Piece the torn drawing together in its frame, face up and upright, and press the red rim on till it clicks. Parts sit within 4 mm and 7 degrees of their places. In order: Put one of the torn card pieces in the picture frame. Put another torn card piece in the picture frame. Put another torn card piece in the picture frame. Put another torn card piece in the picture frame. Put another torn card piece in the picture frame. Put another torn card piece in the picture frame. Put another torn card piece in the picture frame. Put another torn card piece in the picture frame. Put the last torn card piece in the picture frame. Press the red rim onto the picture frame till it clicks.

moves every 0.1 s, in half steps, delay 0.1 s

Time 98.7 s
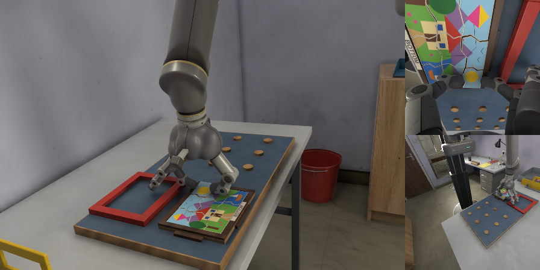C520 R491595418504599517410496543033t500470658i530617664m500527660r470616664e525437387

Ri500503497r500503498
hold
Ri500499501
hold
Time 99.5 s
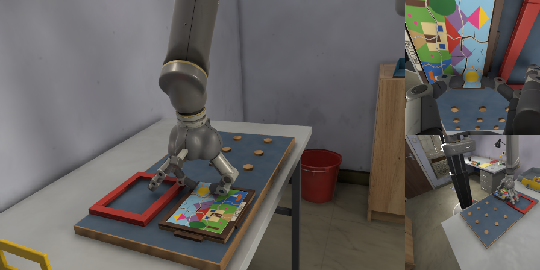C520 R491595418503599517410496543033t500470658i530617664m500527660r470618663e525437387

hold
Rt500501499i500499500
hold
hold
Rm500499500r500501499
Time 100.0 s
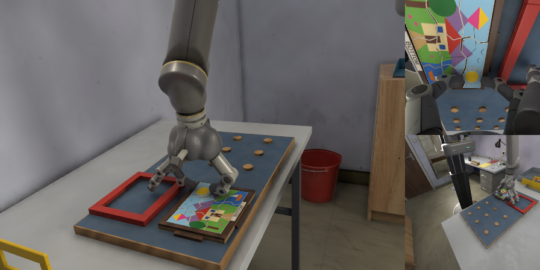C520 R491595418503599517410496543033t500470658i530616663m500527660r470618663e525437386

Rt500500501i500501500m500500501r500501500
Rt500498500m500502500
Rt500497500m500503499r500501499
hold
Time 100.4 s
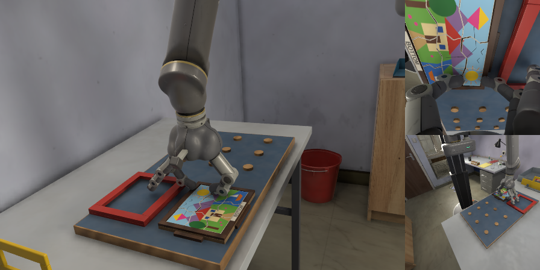C520 R491595418503599517410496543035t500469658i530618663m500528661r470618663e525437386

Ri500503497m500502500r500503497
Ri500505496r500505496
Ri500506495m500501500r500505496
Rr500504497
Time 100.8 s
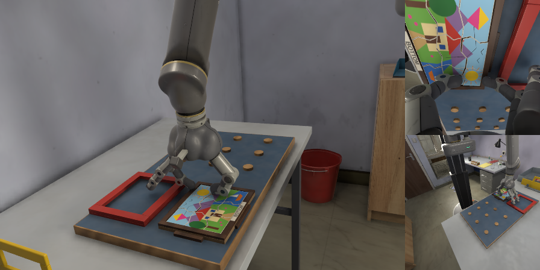C520 R491595418503599517410496543039t500467658i530622660m500530660r470622659e525437386

hold
Ri500502498
Ri500503497r500501499
hold
R500496500r500502498
R500490500
R500482500i500504496
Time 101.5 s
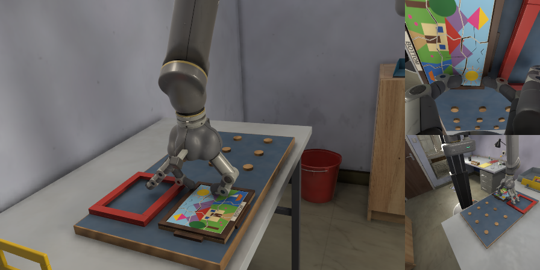C520 R491595418503599517410496543040t500467658i530622659m500531660r470623659e525437386

R498474499500504500500
R489468501498514499500
R476468504498530501500
R457474506495550503500
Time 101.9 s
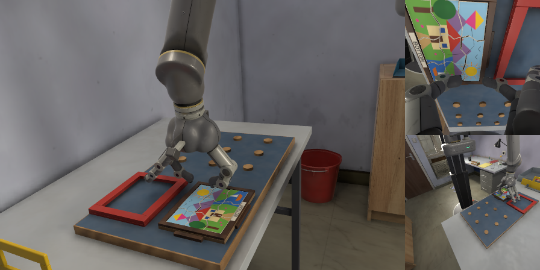C520 R490589417504599516412496547040t500467658i530622659m500531660r470623659e526433386

R444486507493568502500
R433494510493582504500
R424498509493592508500
R423498509495594511500
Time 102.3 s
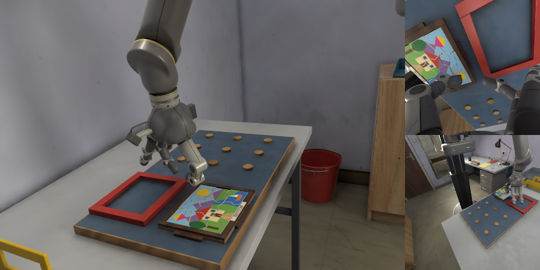C520 R478586419508599509445497584040t500467658i530622659m500531660r470623659e524437387

R424500509495594511500
R431500509497586510500
R440500508499574510500
R455500504500556508500
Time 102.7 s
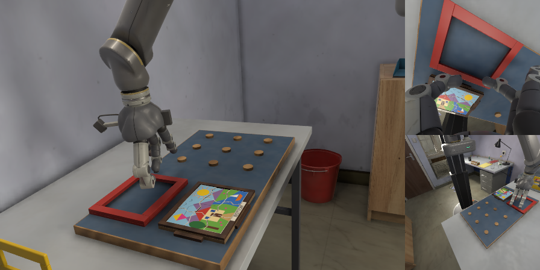C520 R462586421505600501513499599040t500467658i530622659m500531660r470623659e522448388

R472500502500536506500
R485500502501520504500
R495500503
hold
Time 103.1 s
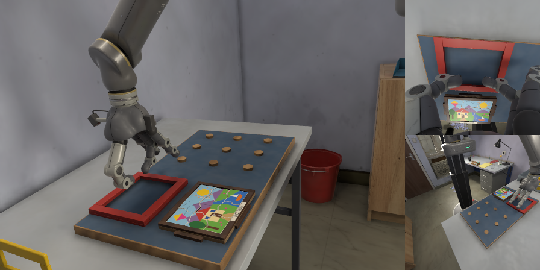C520 R454586421501600500544500590040t500467658i530622659m500531660r470623659e521452387

hold
hold
Rt500496503m500504503
Rt500477511i500502498m500523511r500501499
Rt500448511i500504496m500556512r500499500
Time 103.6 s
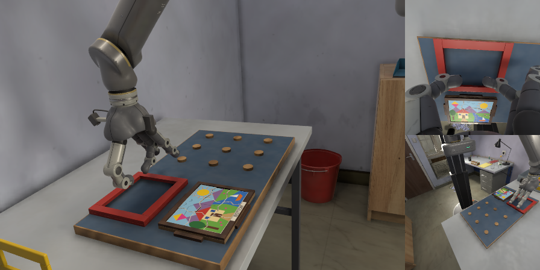C520 R454586421500600500544500590042t500467658i530622659m500531661r470623659e521452387

Rt500430500i500502497m500569501r500497500
Rt500438490i500497500m500558490r500499499
Rt500461487
Rm500517491r500500498
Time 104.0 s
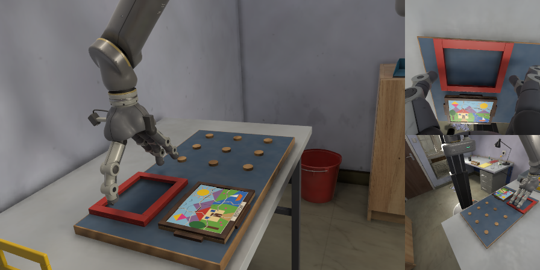C520 R454586421500600500544500590152t500402667i530621661m500601669r470618661e521452387

Rt500490493
Rt500494496
R500502500t500502503i500494503m500495503r500494503
R500508500t500503504
